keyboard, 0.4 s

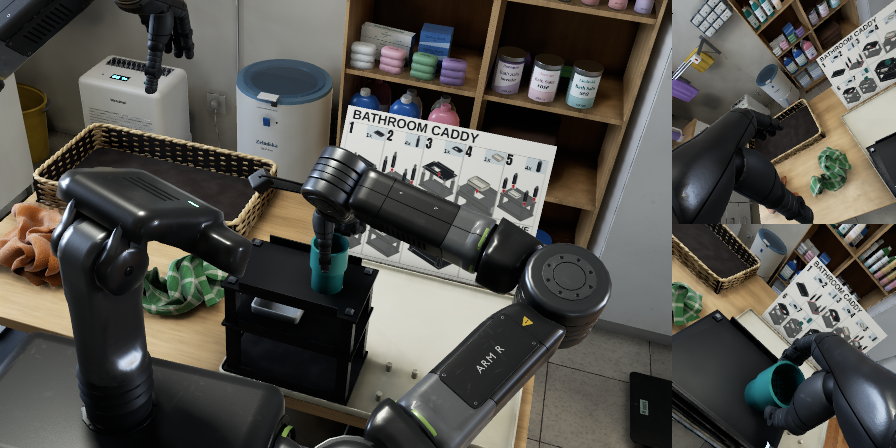R 35 725 911, 1 100 0, 15 0 99, 50, tips 15 15 124, 24 80 125, 6 81 125, -10 43 56, -22 42 51. L -203 472 985, 0 100 0, -23 0 -97, 96, tips 15 12 123, 21 -106 124, 4 -106 125, -13 -107 122, -28 -104 102. Base. Camera 996, 4 59 80, 100 -6 0

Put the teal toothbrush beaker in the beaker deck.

R> f10 s1 x14
